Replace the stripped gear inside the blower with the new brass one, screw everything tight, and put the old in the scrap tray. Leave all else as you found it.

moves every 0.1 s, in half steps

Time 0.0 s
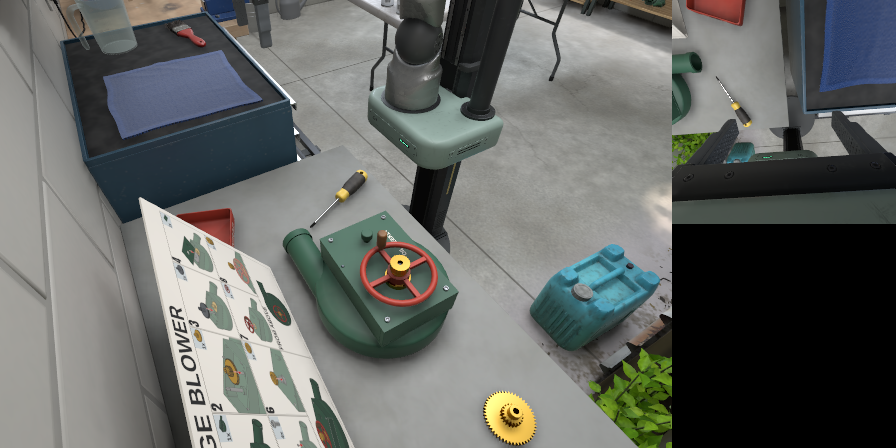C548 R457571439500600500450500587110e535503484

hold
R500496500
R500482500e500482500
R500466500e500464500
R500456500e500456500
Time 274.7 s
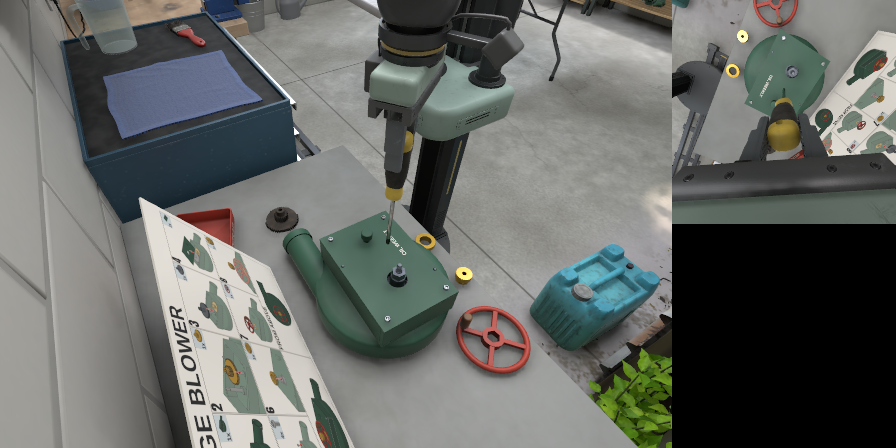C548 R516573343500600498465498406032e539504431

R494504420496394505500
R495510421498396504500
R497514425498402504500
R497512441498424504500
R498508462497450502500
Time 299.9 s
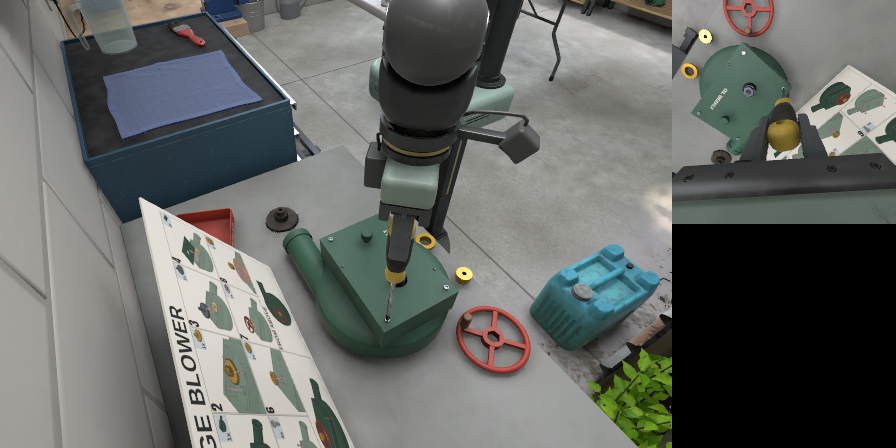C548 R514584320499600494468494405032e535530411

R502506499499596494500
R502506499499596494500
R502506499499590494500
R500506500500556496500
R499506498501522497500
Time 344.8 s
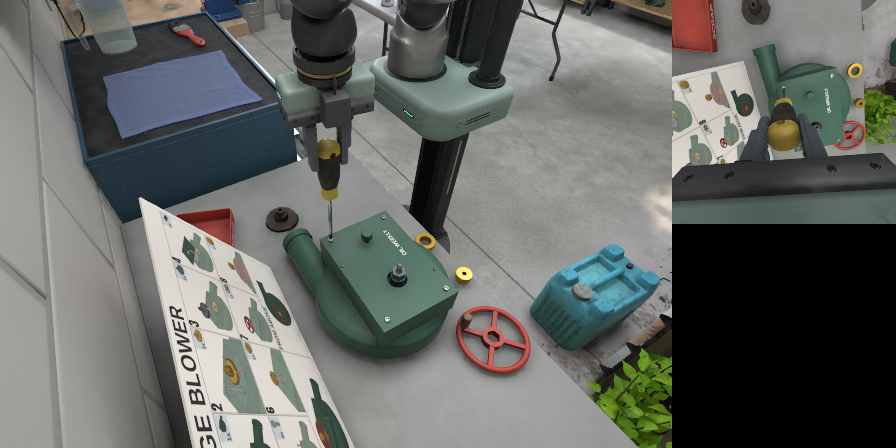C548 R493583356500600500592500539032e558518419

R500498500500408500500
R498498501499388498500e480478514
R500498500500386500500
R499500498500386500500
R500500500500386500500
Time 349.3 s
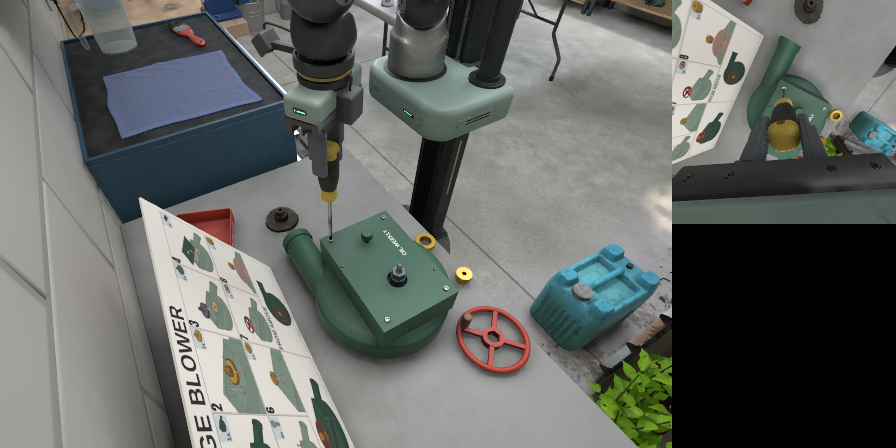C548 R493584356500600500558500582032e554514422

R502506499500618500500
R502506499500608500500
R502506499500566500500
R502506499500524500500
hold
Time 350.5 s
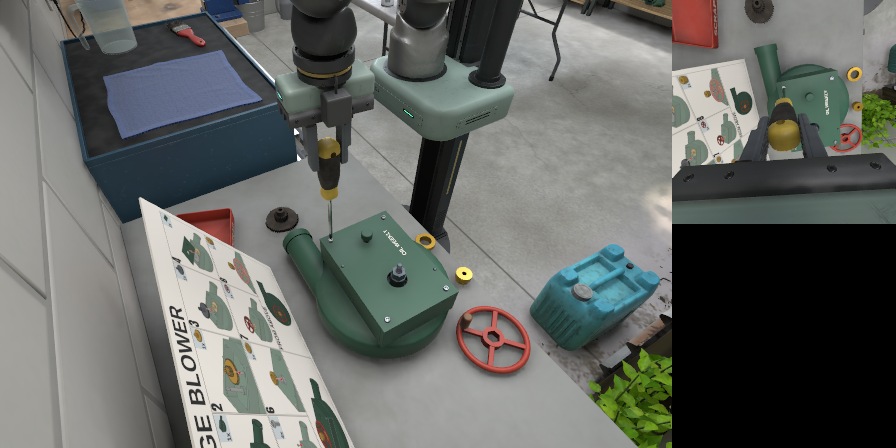C548 R493583356500600500588500547032e557518419

R500498500500388500500
R500498500500386500500e480478514
R499500498500386500500
R502500499500386500500
R500498500500386500500
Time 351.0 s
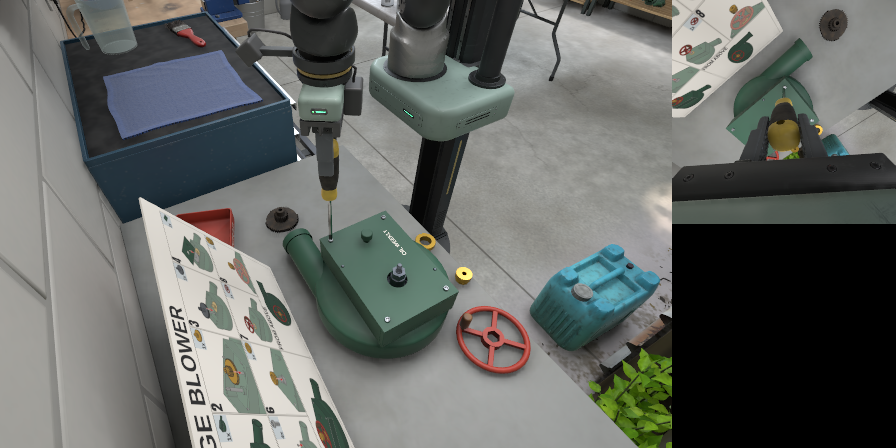C548 R493583356500600500499500600032e551511424

R500500500500386500500e479484512
R500500500500386500500
R501500502500386500500
R500500500500386500500
R500500500500386500500e478490511
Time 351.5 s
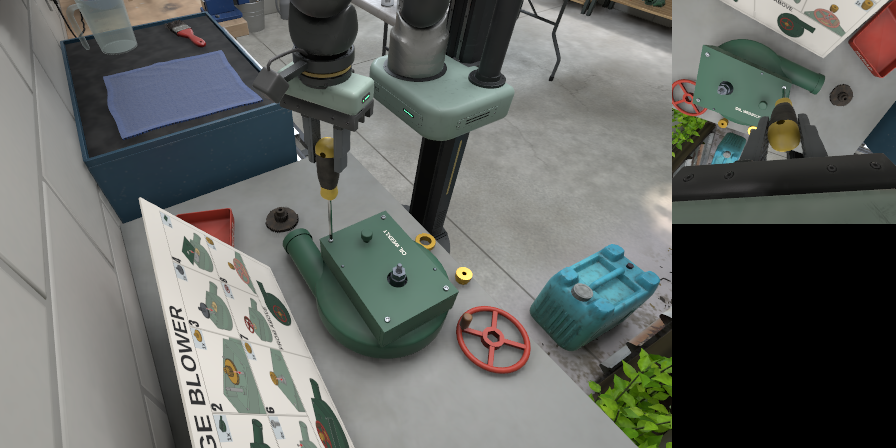C548 R493583356500600500410500544032e544506428

R500498500500384500500
R500498500500384500500
R500500500500386500500
R500500500500386500500e480494510
R500500500500386500500
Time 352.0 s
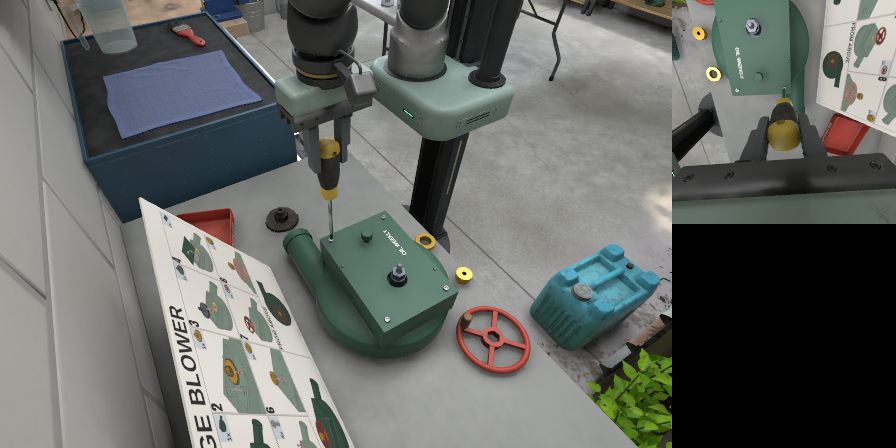C548 R493583356500600500421500439032e538504431

R500500500500386500500
R500500500500386500500
R500498500498386501500e481494511
R500498500498386501500
R501500502500394500500
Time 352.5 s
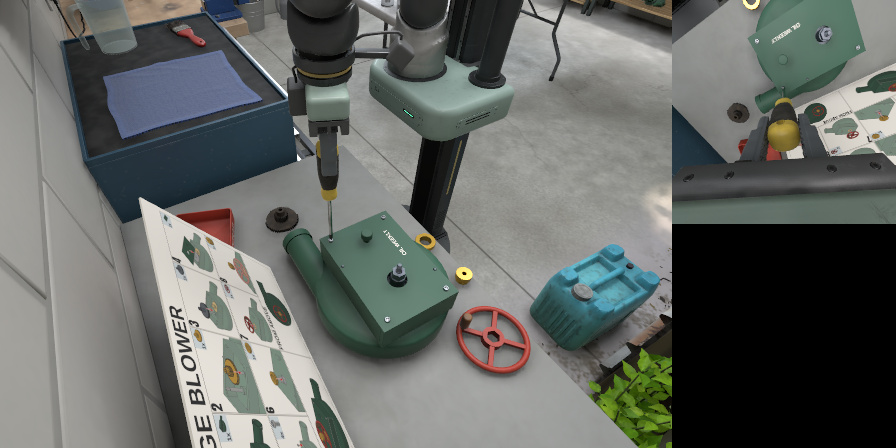C548 R493583356500600500520500402032e532502435

R500504500500434500500
R500508500499478498500
R500508500
R500508500500506500500
R502508499500540500500
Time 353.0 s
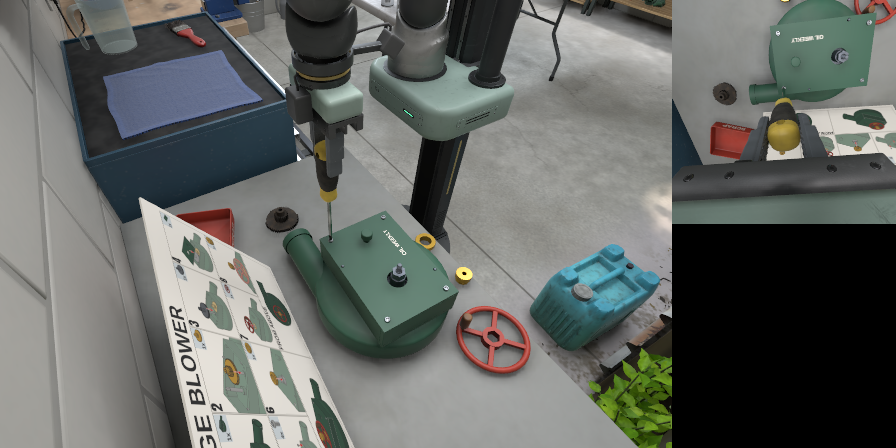C548 R493584356500600500546500411032e529502435

R502508499500576500500e519504489
R502506499500590500500e524506486
R502506499502594499500
R500506500499596498500
R500506500499594498500
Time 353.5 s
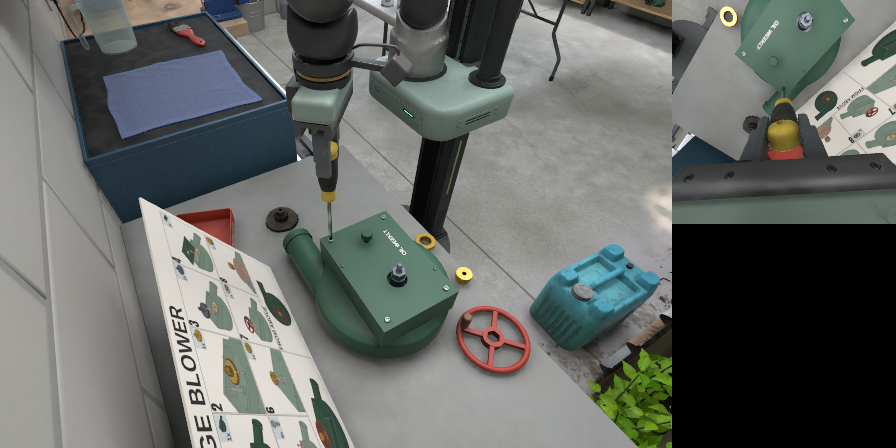C548 R493584356500600499466499406032e534503433

R502506499502594499500
R501506497502594499500e526510485
R502506499500596500500
R502506499500590500500
R502506499499556498500
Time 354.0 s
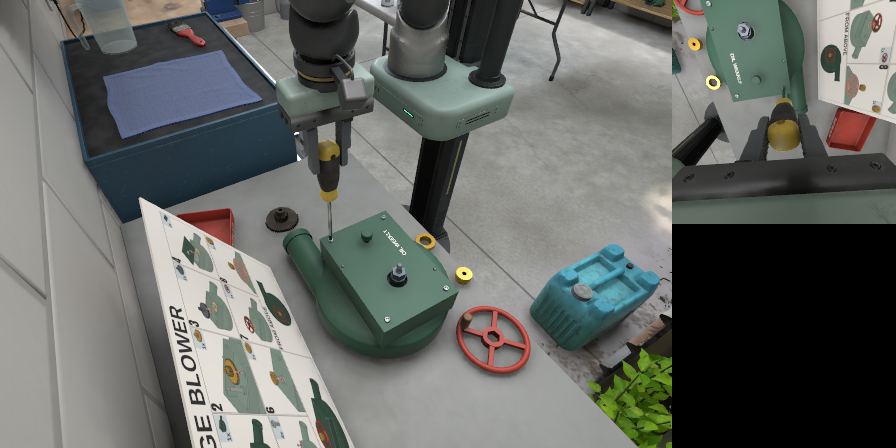C548 R493584356499600500406499465032e540505430

R502506499499522498500
hold
hold
R502506499501546497500
R502506499501584497500
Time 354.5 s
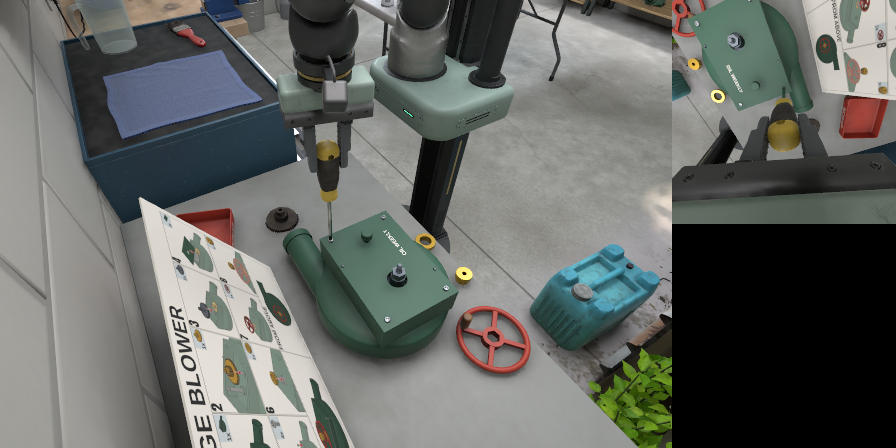C548 R493584356500600500401500485032e541505430

R502506499499560498500
R502506499499524498500
hold
hold
R502504499499498498500e504504495
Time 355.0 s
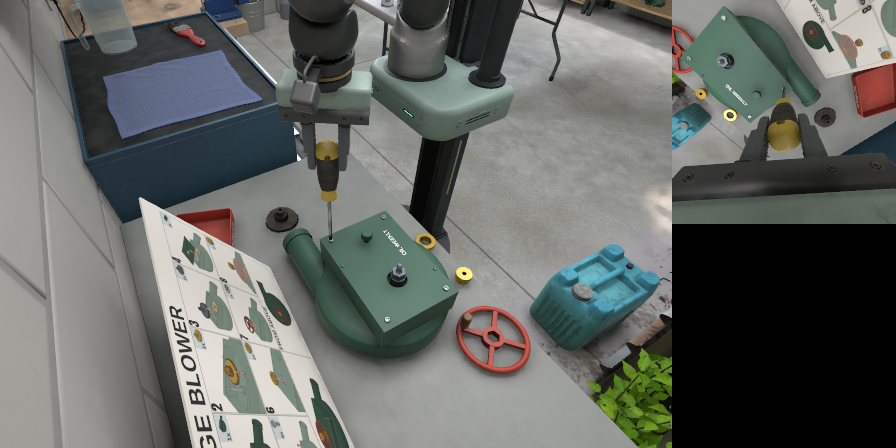C548 R493584356499600500401499511032e542506429

R502502499499492498500
R502498499500494500500
R502492499
R500474500
R494462501497500502500
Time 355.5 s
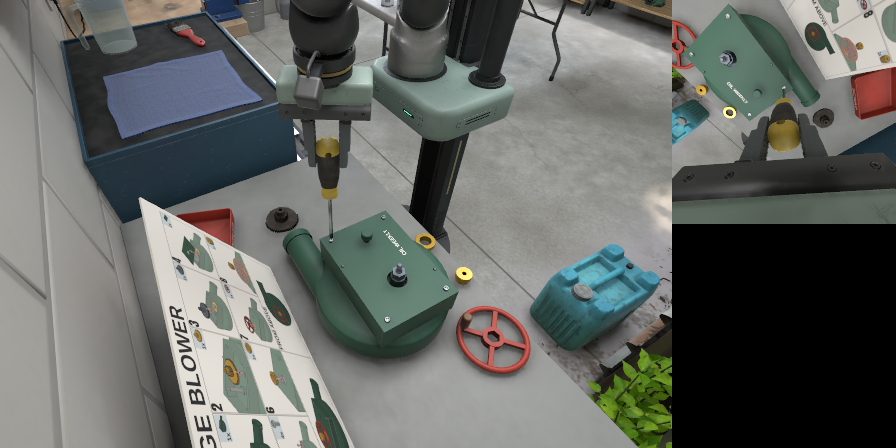C548 R493582356500600500400500507032e543505430

R474472506485504514500
R454490513472510524500
R449506516465514528500
R455516515461516528500
R479520512457520521500
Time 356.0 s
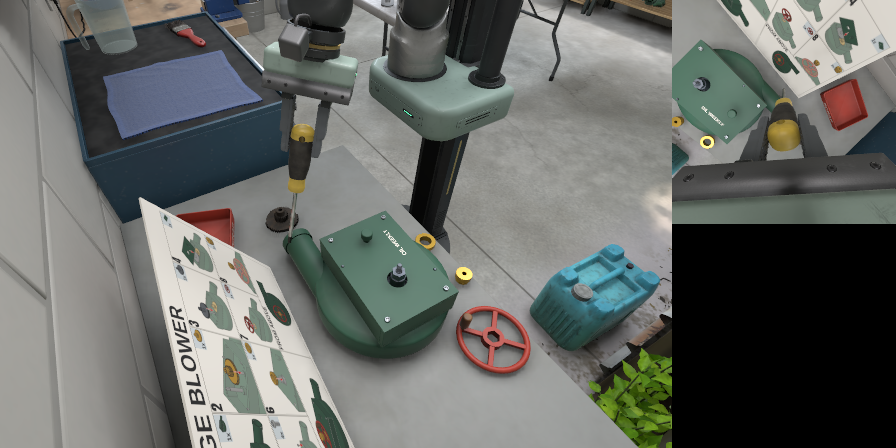C548 R482580359479594475403483519032e547496441

R509520511452522513500
R536522509449522505500
R556522508447524497500
R562520514451526492500
R558516519456526489500
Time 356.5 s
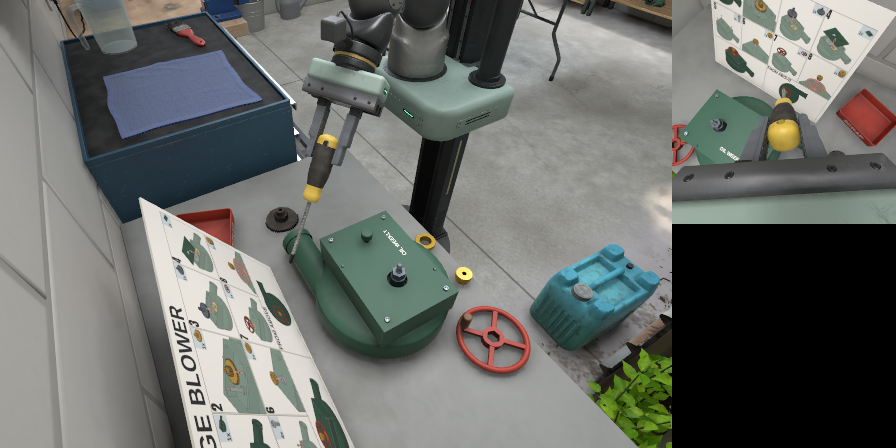C548 R492586362466573441412497547032e547487458

R562514521456528489500e470486536
R567518530451534485500e498494513
R570526540450540486500
R550536552455546492500
R533548559462550499500
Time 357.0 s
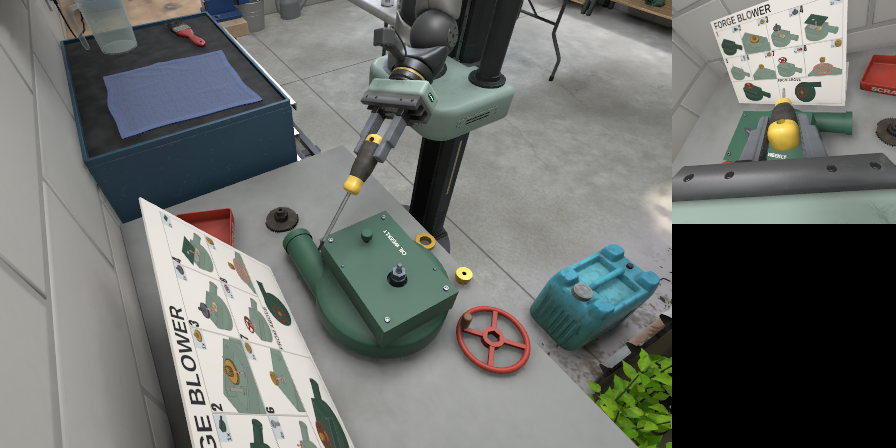C548 R509593372449548429434532568032e547487458

R519558563474550506500
R508568565486548515500
R502576566494544522500
R505582567504540526500
R508584568515536529500
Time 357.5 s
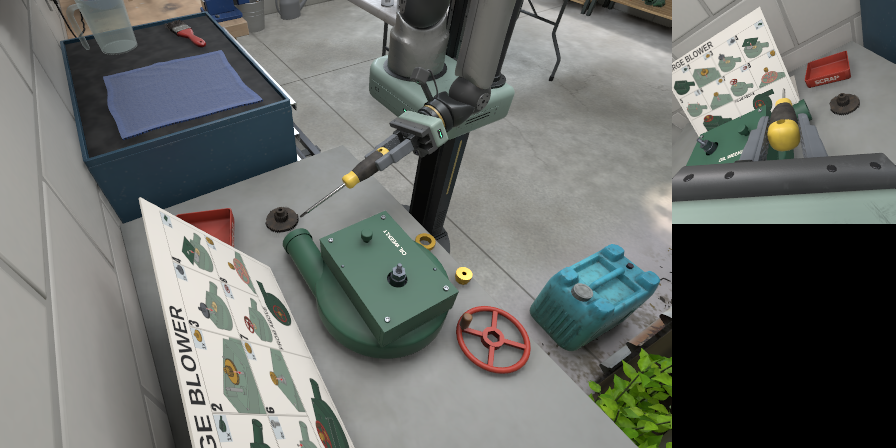C548 R512612390417529453463534586032e561506431

R509586567522532529500
R510588564525530530500
R512590563526528529500
R513590557524526525500
R509584546518520519500
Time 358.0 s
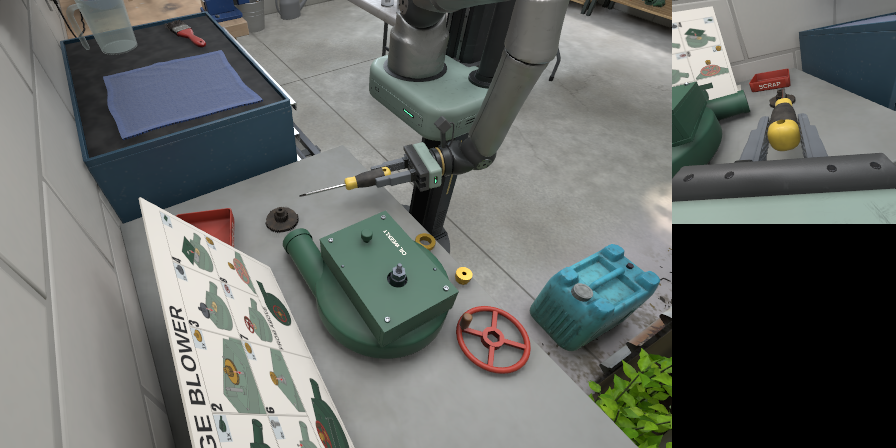C548 R516636408402510483484506599032e575540410

R505570527509512511500
R502552511503504505500
R501534502
R501518497
hold
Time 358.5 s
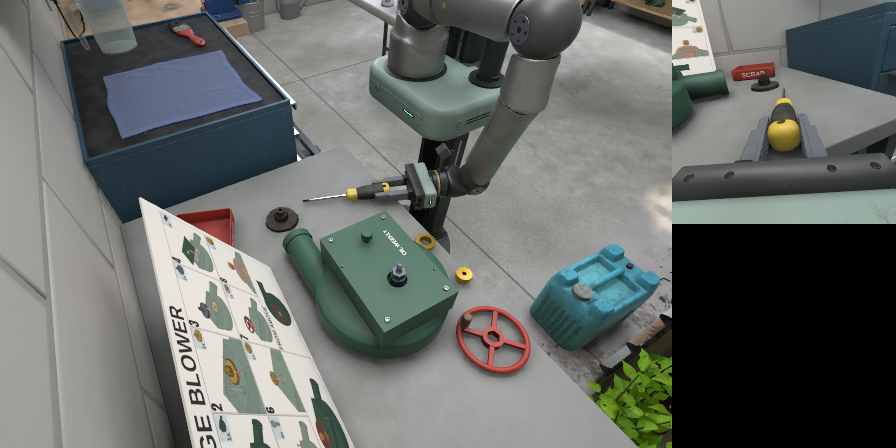C548 R516649412401505489489500599032e577557406

hold
R500502500501500497516
hold
hold
hold
hold
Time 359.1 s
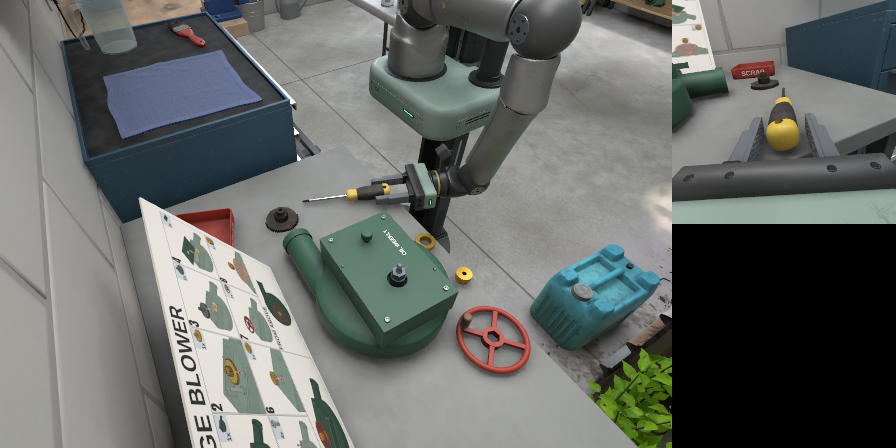C548 R516650412401506489489500599048e577556406

hold
R500482500
R497464499
R490454494495496496500
R479450484489494490500
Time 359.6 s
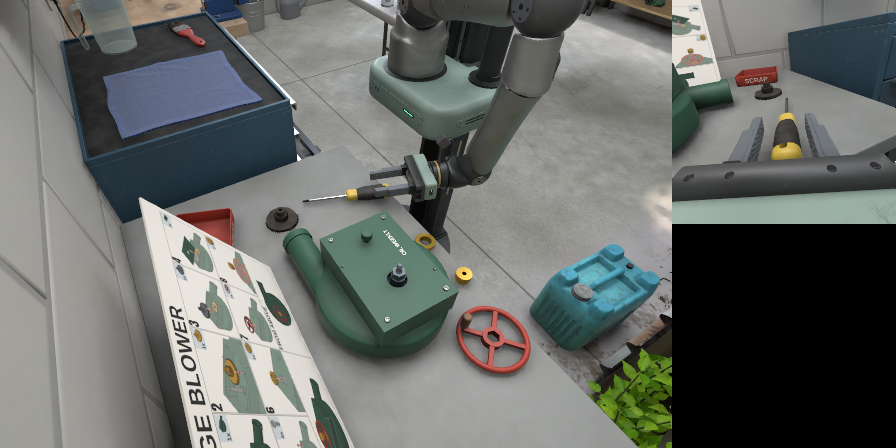C548 R515642411401508487487503599048e576549408

R457454467479488477500
R438462451470482465500
R431466446467480459500
R433466447468480458500
R442468453471478459500
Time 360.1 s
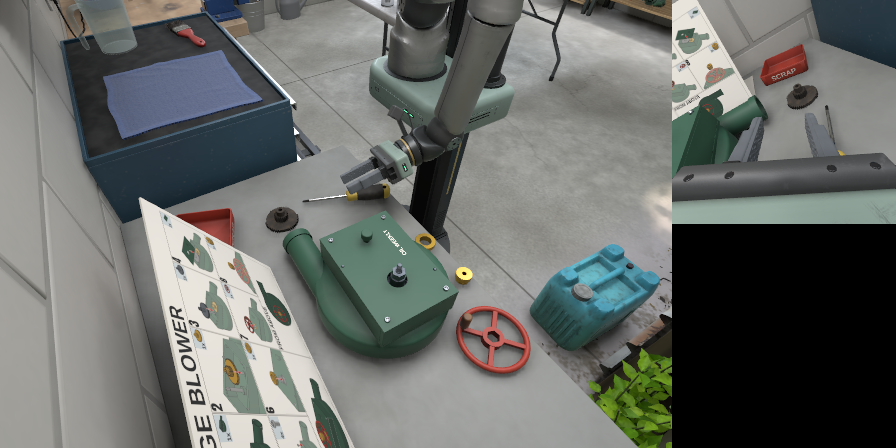C548 R498631397413534465478536590048e559523415

R450470460476478460500
R458474465483476459500
R466476471488474461500
R476484484498474462500
R484492493510476462500
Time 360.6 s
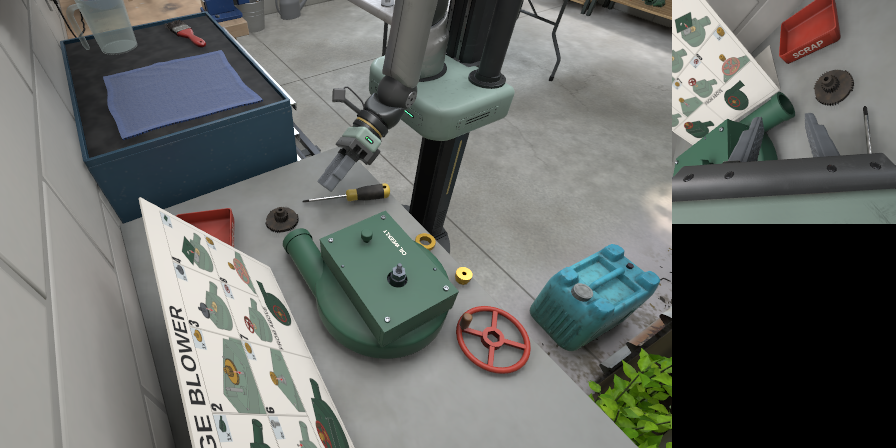C548 R489625390441558444477554581048e536503432

R492504507521478464500
R500510516528480469500
R511516526534484471500
R518518534536490471500
R528516539537494473500
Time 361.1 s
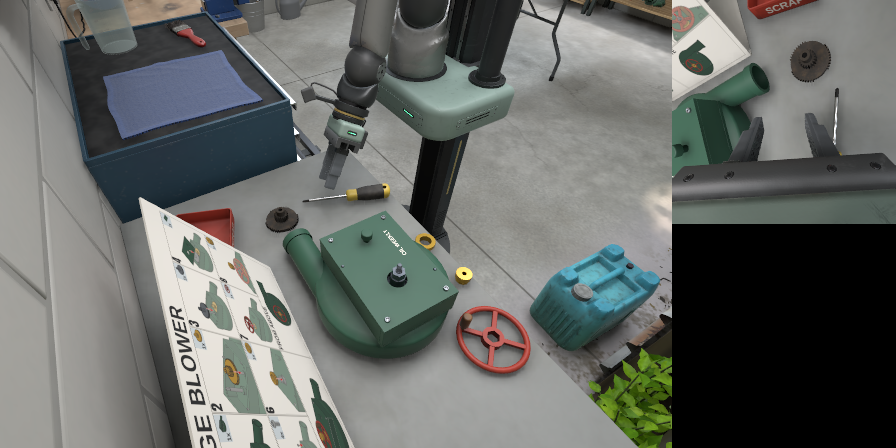C548 R491629397469586460478535591048e528494447

R541514541537498473500
R555512542537502473500
R565510543536506471500
R571512541535508470500
R569516538532508472500
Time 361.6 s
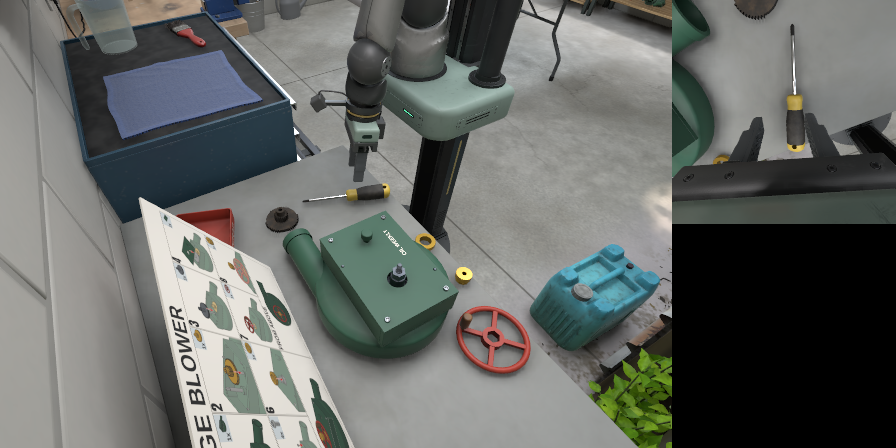C548 R507632409494600493487507599048e534493448

R548528525522504482500
R523534512509502492500
R507524503
hold
R502500499500500500500
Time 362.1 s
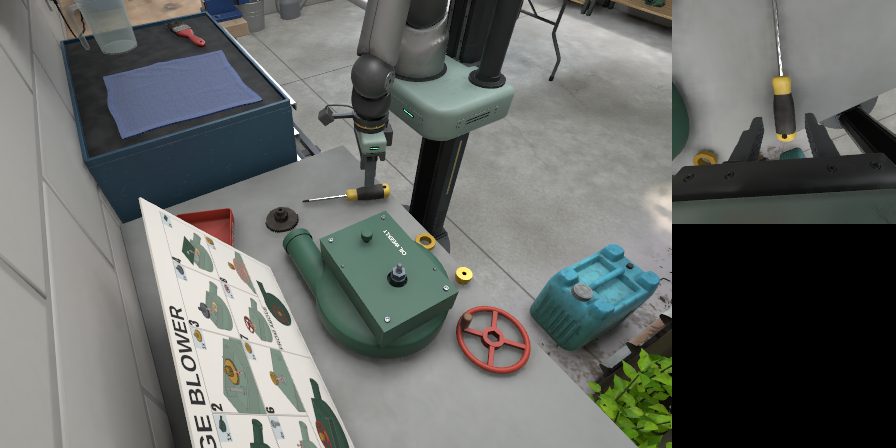C548 R512637411500600499489500599048e533496443

R500500500
R500502500
R500514500
R502528499
R502538499
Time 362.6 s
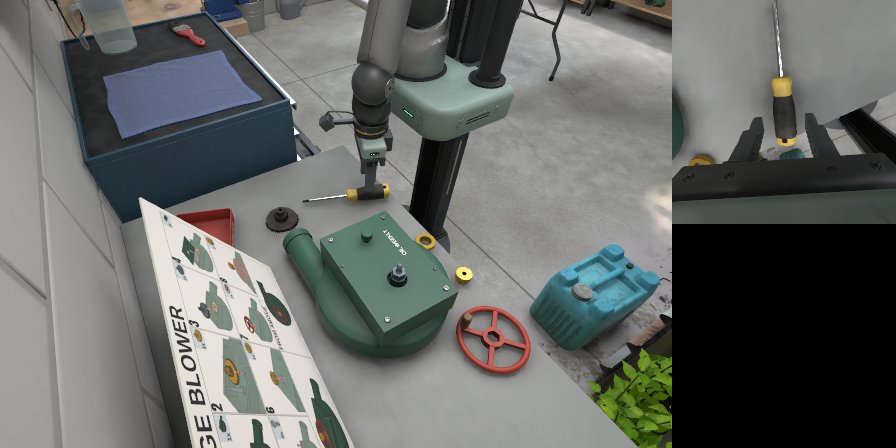C548 R512642411500600500489500599048e531498440

R500544500
R500544500
R500540500
R500528500
R500516500
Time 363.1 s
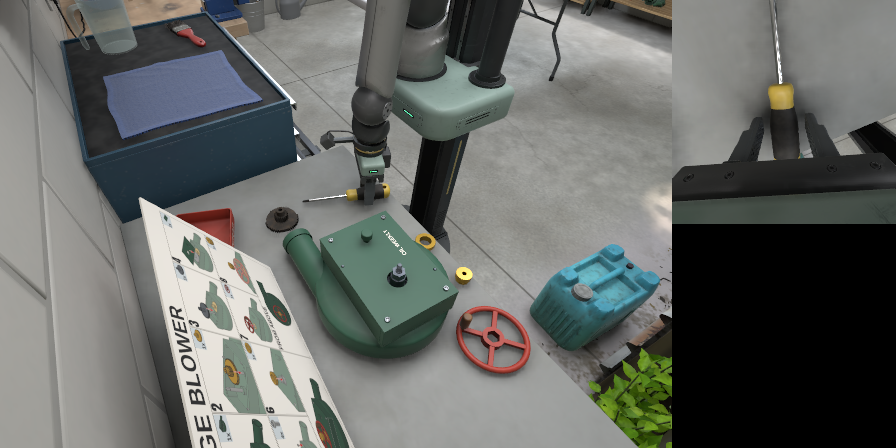C548 R512652411500600500489500599048e526506432

R500508500
hold
hold
R500500500500500500460
R500500500500500500460
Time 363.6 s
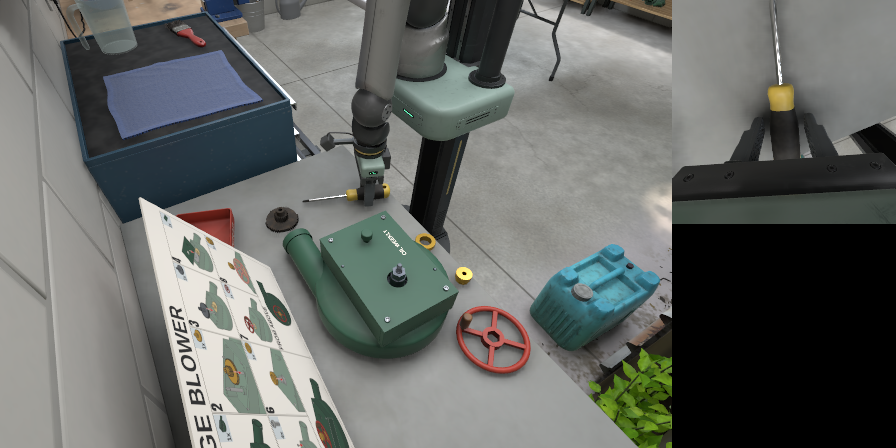C548 R512652411500600500489500599033e525506432

R500500500500500500460
R500500500500500500490
R500498500500500500490
R500498500500500500490
hold
R500500500
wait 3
R498484501500496500500
R495466503500486500500
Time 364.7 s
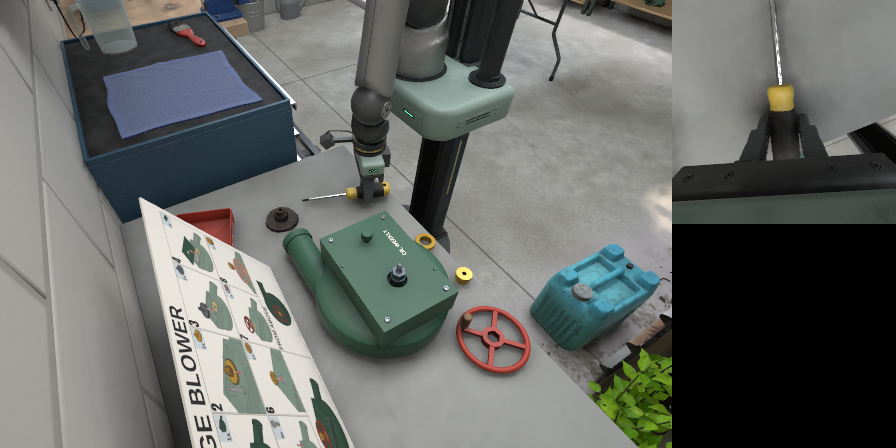C548 R512650411500600500486500599032e526505433

R481460511500454500500
R468466517500422500500
R463484520502410499500
R463502520501414502500
R475526513501442502500
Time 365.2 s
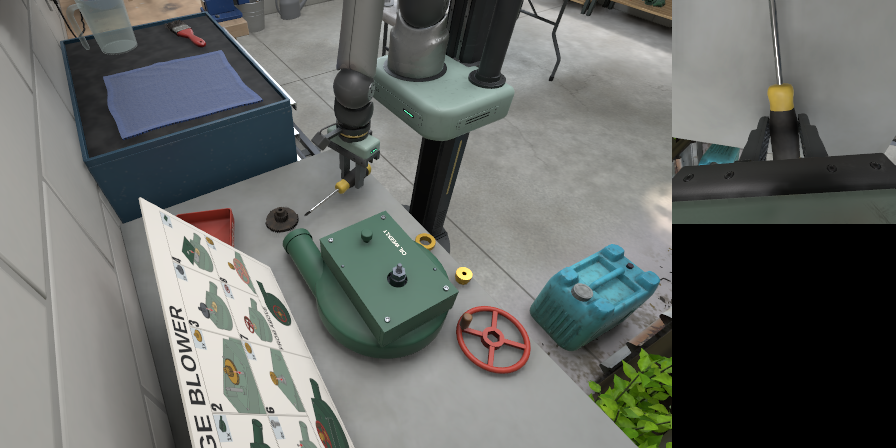C548 R503646416500600500425500566032e518501442

R490542506500474500500
R498536501500492500500
R498520501
hold
hold
R500500500
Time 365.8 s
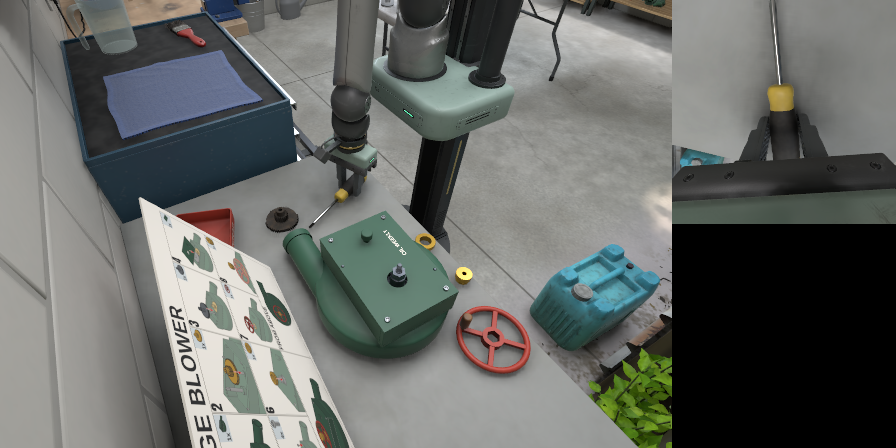C548 R503652416500600500420500561032e514506438

hold
R500500500500500500514
hold
hold
hold
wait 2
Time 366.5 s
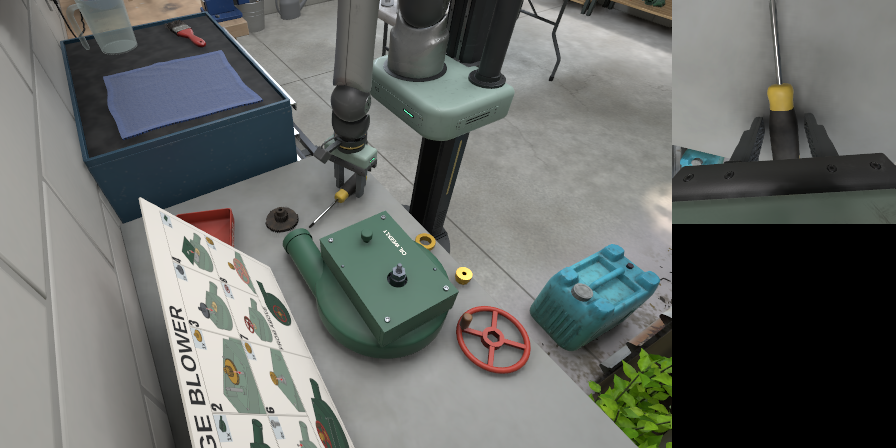C548 R503652416500600500420500561046e514506438

R500482500
R502460496
R513440487500498500500
R526434473500498500503
R546460449500496500500
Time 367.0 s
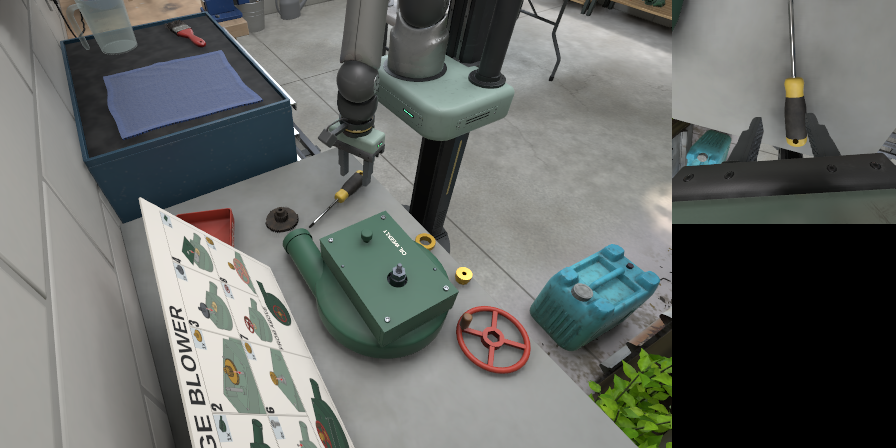C548 R507639412500600500420500560049e520498445

R563494430500494500500
R571512423500494500500e535520458
R572512422500494500504
R572512422500494500500
R572512422500494500500
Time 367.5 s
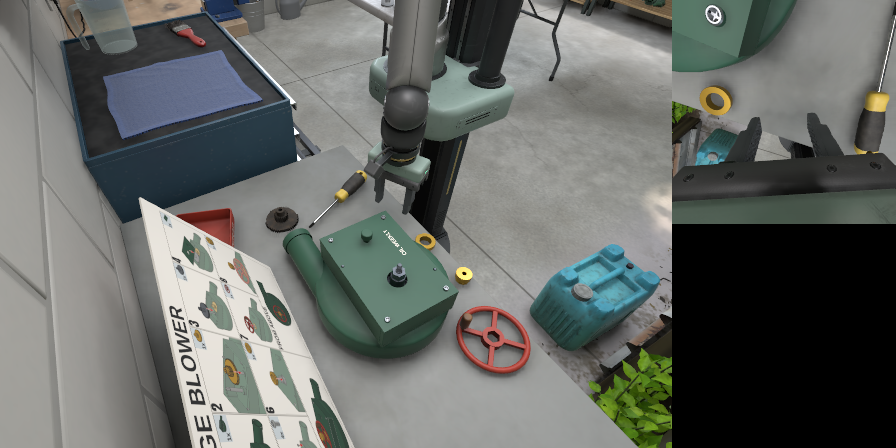C548 R527642390500600500416499555053e532503434

R572512425499494498500
R565512429499494498503
R551510444
R534506463500498500500
R516502484
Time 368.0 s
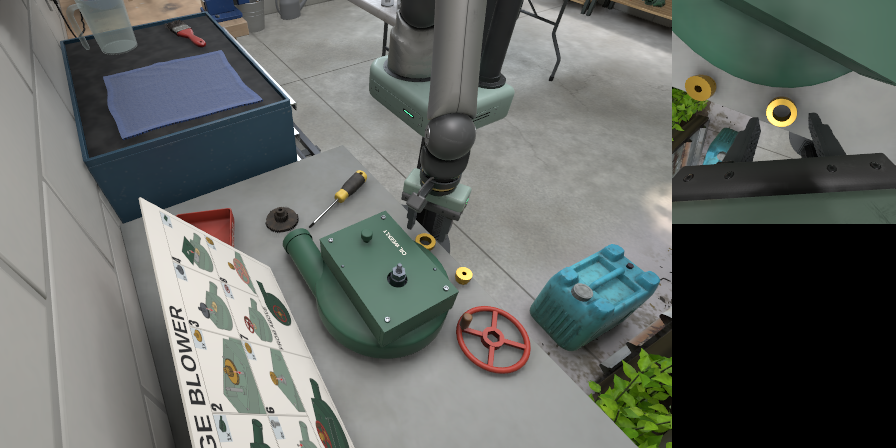C548 R541644375500600501414500552056e541510425

R504500495
hold
hold
R499512498
R499524498
R497530499
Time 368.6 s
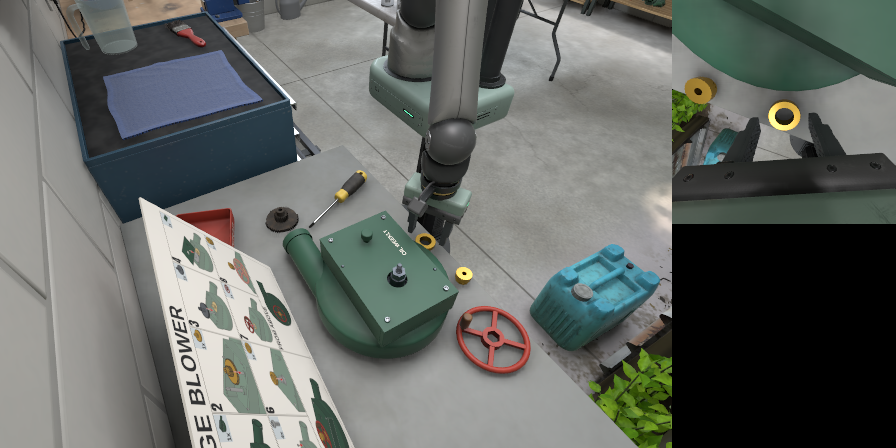C548 R541647375500600500414500552056e541512423

R498528501498498501500
R500520500
R501512502500500500500
R500506500
hold
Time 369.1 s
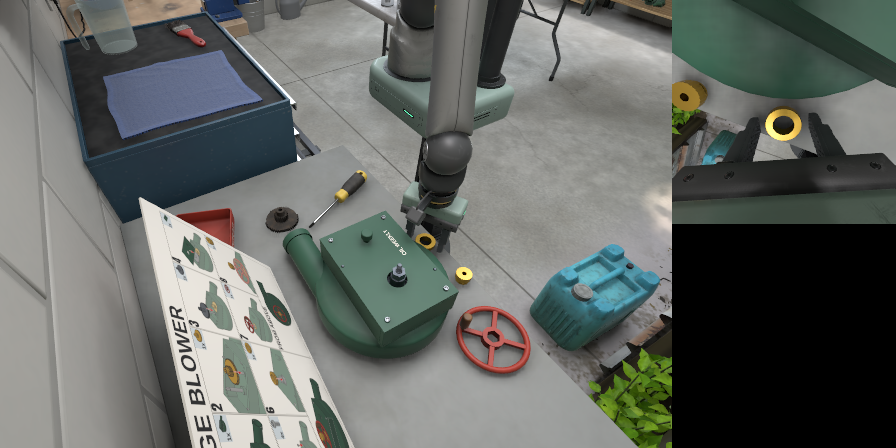C548 R541652375500600500414500551056e541515421

hold
R500498500500500500460
R500498500500500500460
R500500500500500500460
R500502500500500500490
R500500500500500500490
R500500500500500500490
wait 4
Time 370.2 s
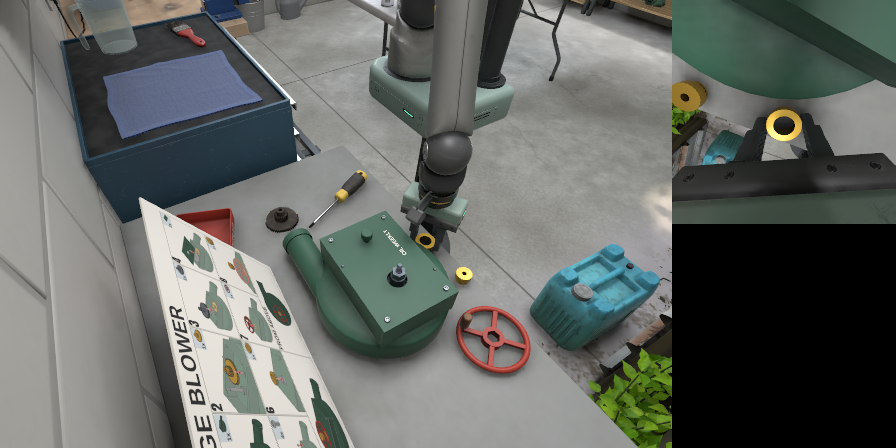C548 R541652375500600500414500551040e541515421

R500482500
R499460498
R496432493
R493410484500502500500
R485404471
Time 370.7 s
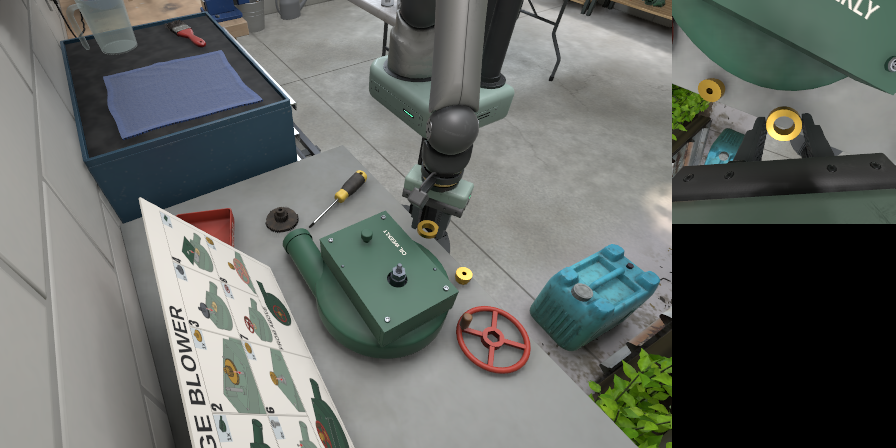C548 R540637373500600499414500552040e541507428

R479408461502502499500
R473418446502504499500
R467428433500506500500
R462442425500508500500
R458452418500508500500
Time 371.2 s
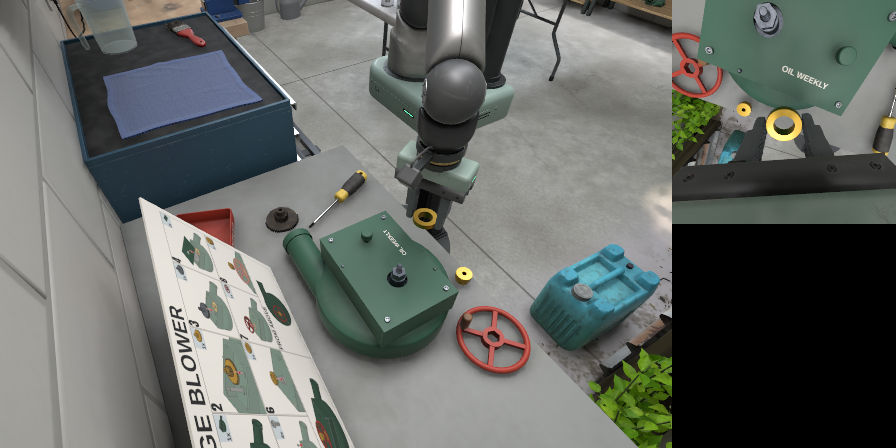C548 R532616357500600500417500556040e537505431

R453462414498508501500
R454472415498506501500
R463496426498506501500
R471520443
R483528468500502500500
